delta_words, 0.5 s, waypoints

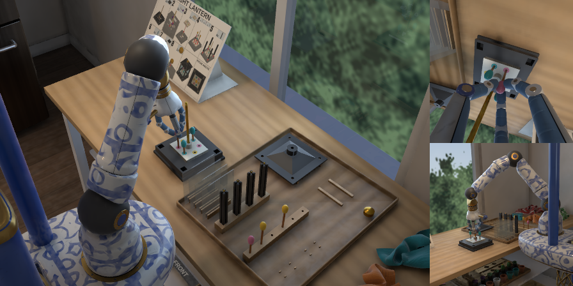R -120 1022 1148, 23 97 -2, -37 11 92, 12, tips 0 -14 146, 12 6 147, -12 7 147. Base. Camera 1135, 0 68 73, 100 0 0

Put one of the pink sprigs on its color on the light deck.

R down 2 open 6t500497501i503501500m497501500 B500500500
